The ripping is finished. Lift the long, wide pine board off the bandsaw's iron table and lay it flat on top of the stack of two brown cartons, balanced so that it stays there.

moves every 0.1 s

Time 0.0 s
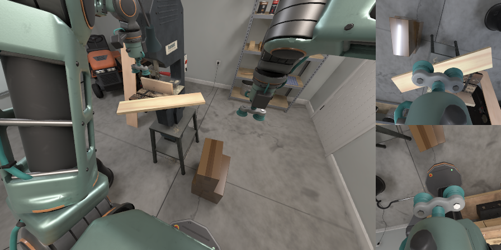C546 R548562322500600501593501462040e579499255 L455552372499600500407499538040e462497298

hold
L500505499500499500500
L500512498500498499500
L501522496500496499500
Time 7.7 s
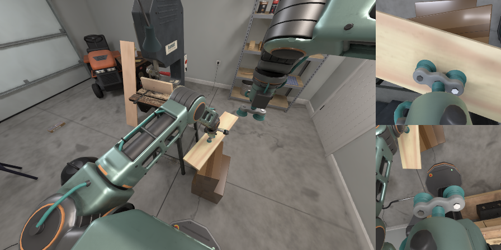C546 R548562322500600501593501462040e578499255 L541668381513598516441521422000e500559328

L501506500e502506501
Le500501501
hold
hold
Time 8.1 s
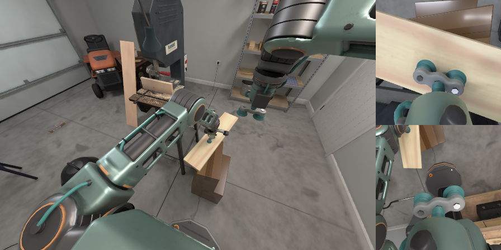C546 R548562322500600501593501462040e578499255 L541669381513598516441521422000e501561328

L500497500502500500500
hold
R500501499 L500499500502500499500
R500505499e501505500 L500504500e498504501
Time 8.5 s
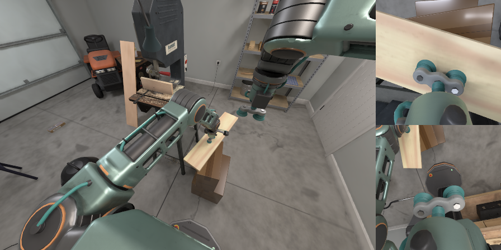C546 R548563322500600501593501462040e578499255 L541669382513598517441521422000e501561328

R500510499e500511500 L500509499e498510501
R500516500e499516500 L500514500e499515500
R500520500e500520500 L500518500e500519500
R500525499e502523501 L500524500e500524500
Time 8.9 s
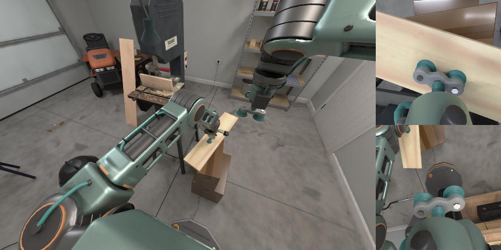C546 R548563322500600500593501462040e579498255 L541669381513598516441521422000e501560328

R500527499e503524502 L500526500e500526501
R500525500e501523501 L500523500e500523500
R499522500e500522500 L500521500e500521500
R499521499e500522500 L499520499e500521500
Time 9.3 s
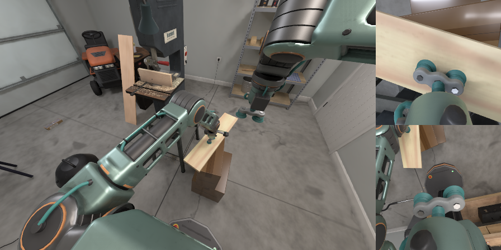C546 R548564322500600500593501462040e579498255 L541671381513598516441521422000e501562329

R500521499e500522500 L499519499e500520500
R500521500e500522500 L500519500e500520500
R500522500e500522500 L500520500e500521500
R500522499e500522500 L500520500e500521500
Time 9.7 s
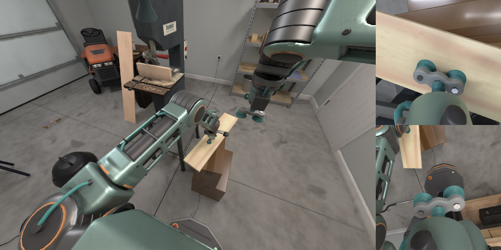C546 R548564322500600501593501462040e579498256 L541671381513598516441521422000e501562329

R500521499e500522500 L500520500e500521500
R499520499e499521500 L500519500e500520500
R499520500e499520500 L500518500e500519500
R500521500e500521500 L500519500e500519500
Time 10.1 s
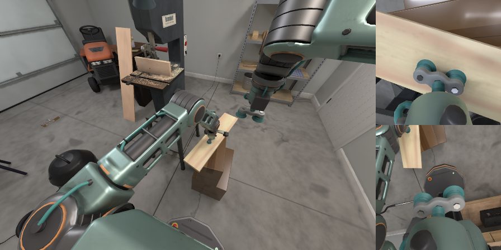C546 R548564322500600501593501462040e579498256 L541671381513598517441521422000e501562329

R500521499e500521500 L500519500e500519500
R500521499e500521500 L500519500e500519500
R500520499e500521500 L500518500e500519500
R500518500e499520499 L500517500e500517500
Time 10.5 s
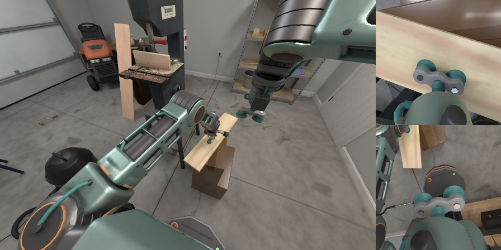C546 R548564322500600500593501462040e579498256 L541671381513598517441521422000e501562329

R499515500e497519498 L500514499e500515499
R499510499e497514498 L500508500e499509499
L500502500
R500501499
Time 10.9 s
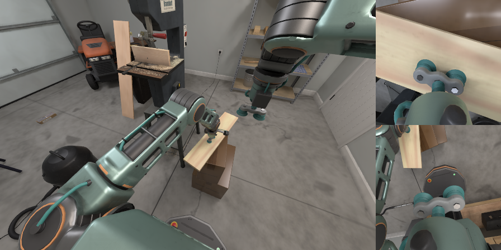C546 R548562322500600501593501462040e578499255 L541669381513598517441521422000e501561328

hold
hold
hold
L500504499
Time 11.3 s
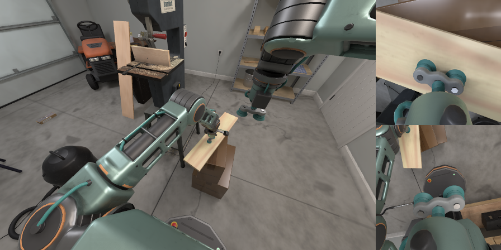C546 R548563322500600501593501462040e578499255 L541669381513598517441521422000e501561328

L501510499
L502514499
L502514500
L501513500501499499500
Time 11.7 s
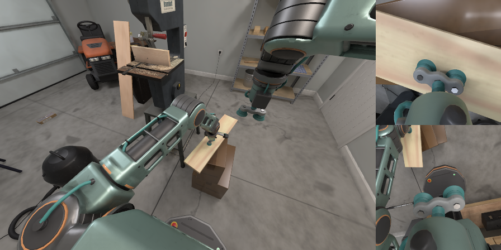C546 R548563322500600501593501462040e578499255 L542676381513598516441521422000e501566329

L500510500
L500507500
L500505499
hold
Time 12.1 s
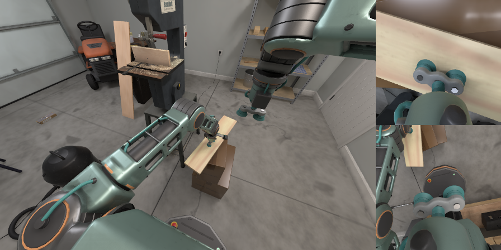C546 R548562322500600501593501462040e579499255 L542678381513598517442521422000e501570330

hold
hold
hold
L500500501
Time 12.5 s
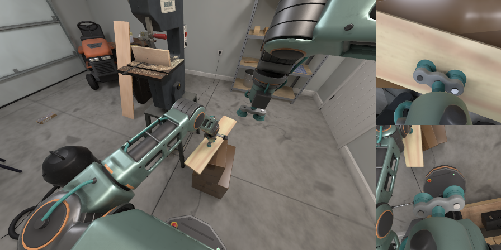C546 R548563322500600501593501462040e579499255 L542679381513598517442521422000e501570329

L500502501500500500530
hold
hold
hold
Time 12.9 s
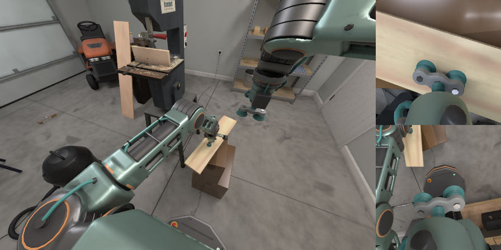C546 R548563322500600501593501462040e579499255 L542679381513598516442521422040e501571330

hold
hold
L500499500
L500492500
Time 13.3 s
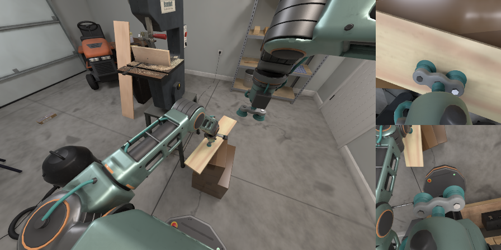C546 R548563322500600501593501462040e579499255 L542679381513598516442521422040e501571329

L499483500
L497471499
L494463497
L489459495
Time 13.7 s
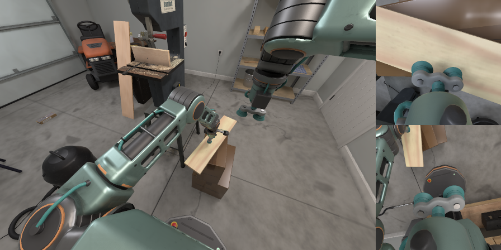C546 R548563322500600501593501462040e579499255 L540666380513598517442521422040e500559329

L484462493
L483467493
L484474494
L487482495e496480493
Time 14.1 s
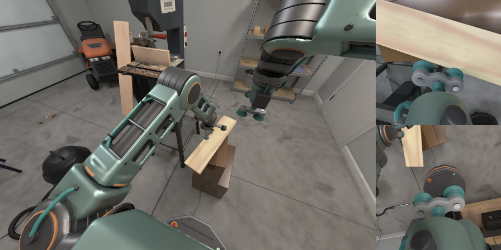C546 R548563322500600501593501462040e579499255 L533653378513598517442521422040e496544326

L491487496e499486494
L496493498e499493497
Le499498500
hold
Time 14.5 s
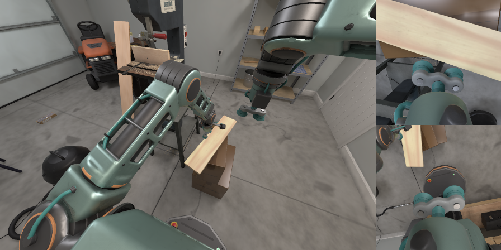C546 R548562322500600501593501462040e579499255 L531650377513598517442521422040e495540325

hold
hold
hold
hold
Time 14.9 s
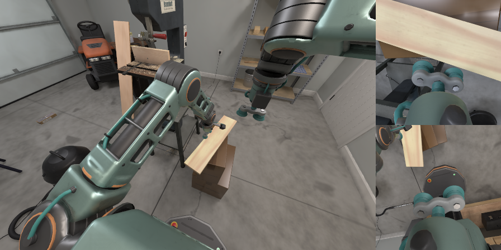C546 R548562322500600501593501462040e579499255 L531650377513598517442521422040e495540325

hold
hold
hold
hold
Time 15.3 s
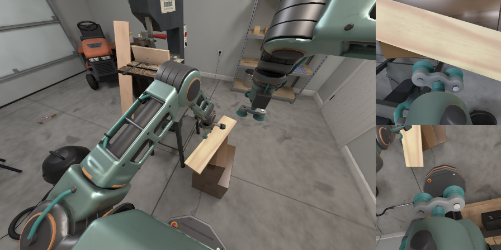C546 R548563322500600501593501462040e579499255 L531650377513598517442521422040e495540325

done
